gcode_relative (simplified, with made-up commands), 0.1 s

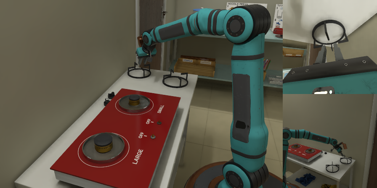R 585 -588 98, 31 -46 -83, 83 55 0, 25. Camera 381 733 593, 14 -87 -47, -99 -16 0

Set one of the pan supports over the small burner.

G91 G1 X-0.3 Y0.1 Z-1.7 A-0.2 B0.2 C0.0 S24.8
